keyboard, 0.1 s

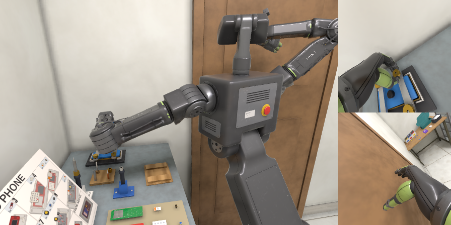R 515 -8 1128, 9 14 99, 97 20 -12, 96, tips 15 -12 123, 21 106 124, 4 106 125, -13 107 122, -28 104 102. L -316 518 1009, -1 100 -1, 18 -1 -98, 18, tips 15 -32 124, 24 -64 125, 7 -64 125, -10 -41 57, -22 -41 51. Base. Camera 578, -1 32 95, 100 2 0

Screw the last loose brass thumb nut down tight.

L> e9 x15
